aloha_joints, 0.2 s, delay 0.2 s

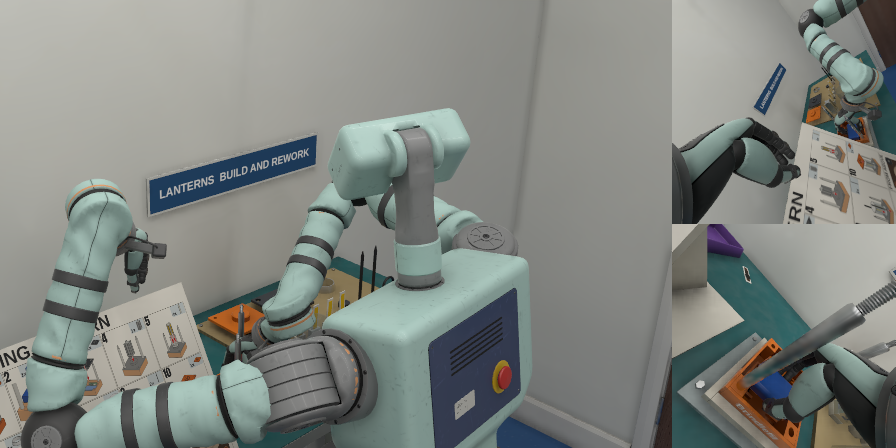R joints 108 36 -109 123 -160 90 -78, 433 -37 33, 0 1 -100, 100 -7 0, 32, tips 13 17 104, 20 61 105, 6 61 105. L joints 60 52 8 123 139 -132 59, 426 200 324, 10 -14 -99, -58 80 -17, 9, tips 13 -29 105, 18 -50 105, 4 -50 106. Torso joints 202. Base. Camera -573 1013 957, 57 -73 -39, -78 -63 5
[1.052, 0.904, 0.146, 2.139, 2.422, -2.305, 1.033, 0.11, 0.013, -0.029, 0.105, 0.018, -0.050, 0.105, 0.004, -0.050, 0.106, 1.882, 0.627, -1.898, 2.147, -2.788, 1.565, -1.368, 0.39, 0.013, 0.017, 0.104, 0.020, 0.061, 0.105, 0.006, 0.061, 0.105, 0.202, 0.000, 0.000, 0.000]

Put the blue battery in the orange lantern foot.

[1.052, 0.903, 0.146, 2.137, 2.421, -2.306, 1.032, 0.10, 0.013, -0.029, 0.105, 0.018, -0.050, 0.105, 0.004, -0.050, 0.106, 1.859, 0.611, -1.914, 2.131, -2.814, 1.559, -1.353, 0.21, 0.015, 0.035, 0.100, 0.019, 0.051, 0.103, 0.005, 0.053, 0.102, 0.202, 0.000, 0.000, 0.000]
